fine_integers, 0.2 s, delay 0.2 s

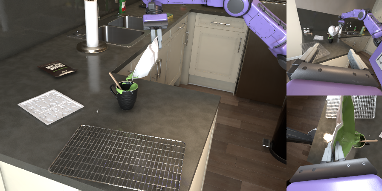R 490 -539 268, 12 55 -83, 94 -32 -8, 12. L 393 104 310, 26 -96 -7, -96 -26 -6, 94. Camera 985 447 645, -36 -80 -48, -92 39 4
49013,-53946,26816,-21917,-15272,-5984,1169,39334,10354,31009,14357,-11715,14012,9400

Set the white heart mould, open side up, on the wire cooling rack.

46045,-51289,23572,-23464,-17777,-7417,985,39270,10491,31026,14347,-11707,14021,9400
